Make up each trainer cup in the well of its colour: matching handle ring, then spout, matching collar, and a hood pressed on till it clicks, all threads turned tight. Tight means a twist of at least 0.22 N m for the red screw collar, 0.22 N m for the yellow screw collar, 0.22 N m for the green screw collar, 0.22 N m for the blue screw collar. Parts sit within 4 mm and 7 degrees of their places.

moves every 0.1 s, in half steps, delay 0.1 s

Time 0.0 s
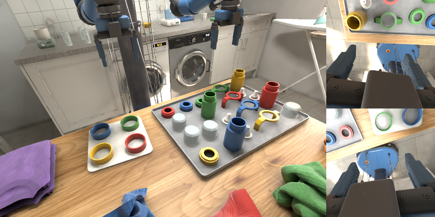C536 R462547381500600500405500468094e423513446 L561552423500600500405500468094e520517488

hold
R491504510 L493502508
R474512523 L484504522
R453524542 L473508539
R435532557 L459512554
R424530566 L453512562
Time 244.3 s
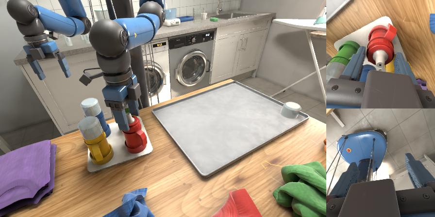C536 R386565401500600500400500494094e393527478 L470578341500600500481500402059e488519419

L499500502500384500500
L500500500500384500500
L500500500500384500500
L500498500500392500460
L500498500500432500460
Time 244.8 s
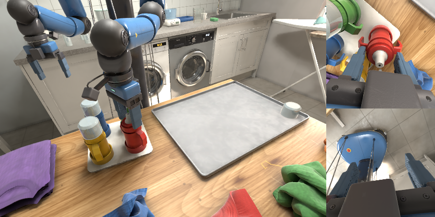C536 R386565401500600500400500494094e393527478 L470578341500600500579500439059e488519419

L500500500500476500460
L500500500500498500460
L500500500500502500490
L500500500500500500490
L500500500500500500490
hold
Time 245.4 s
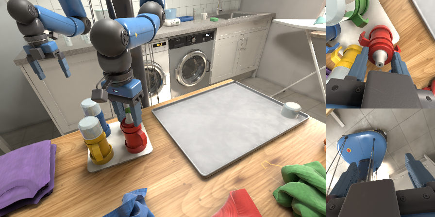C536 R386565401500600500400500494094e393527478 L470578341500600500590500456047e488519419

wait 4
L499506502
L501512503500508500500
L501512503500550500500
L501512503500594500500
L501512503500614500500
L501512503503616499500
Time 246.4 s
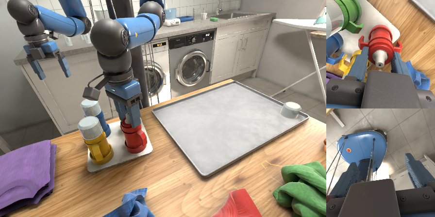C536 R386565402500600500400500494094e393527478 L470578341500600499568499427047e488519419

L499512502501616498500
L501512503501618498500
L501512503500618500500
L501512503502618501500
L499512502503618499500
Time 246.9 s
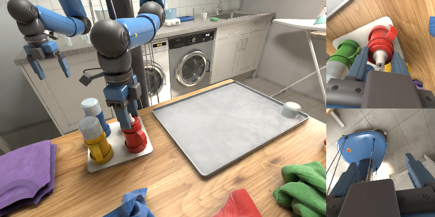C536 R386565402500600500400500494094e393527478 L470578341500600499465499406047e488519419

L501512503501618498500
L501512503500618500500
L501512503502618501500
L501512503503618499500
L500512504501618498500
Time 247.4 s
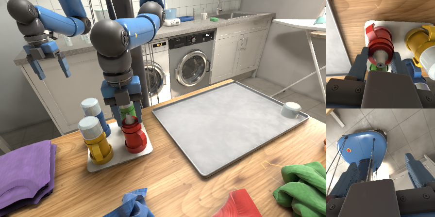C536 R386565402500600500400500494094e393527478 L470578341500600499400500491047e488519419

L501512503500618500500
L501512503503618499500
L501512503501618498500
L503512504501618498500
L503512504501618498500
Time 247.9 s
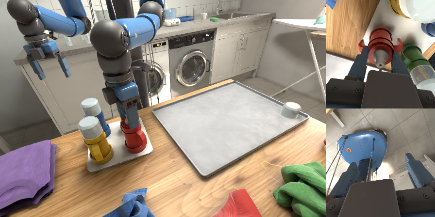C536 R386565402500600500400500494094e393527478 L470579341500600500448500586047e488519419

L501512503501618498500
L501512503500618500500
L501512503500618500500
L501512503500618500500
L501512503500618500500
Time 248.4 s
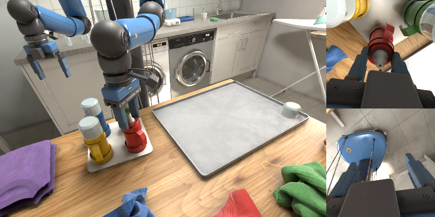C536 R386565402500600500400500494094e393527478 L470579341500600500554500584047e488519419

L501512503500618500500
L502512501500610500500
L502506501500568500500
L502500501502524501512
L500500500
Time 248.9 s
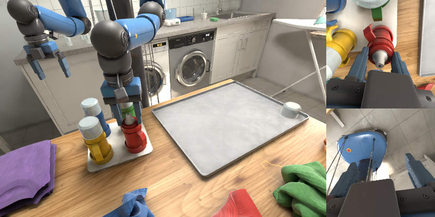C536 R386565402500600500400500494094e393527478 L470579341500600499600500507047e488519419

hold
hold
L500498500498492499500
L500498500500456500500
L499500502500416500500
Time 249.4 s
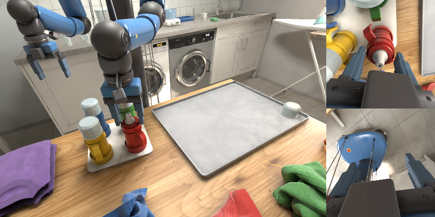C536 R386565401500600500400500494094e393527478 L470579341500600500600500503059e488519419

L500500500500398500500
L500500500500396500500
L500500500500396500500
L500500500500396500500
L500500500500396500500
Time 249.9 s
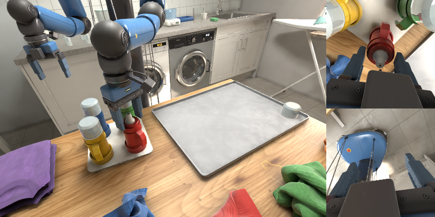C536 R386565401500600500400500494094e393527478 L470579341500600500557500582059e488519419

L500498500500402500460
L500500500500440500460
L500500500500480500460
hold
hold
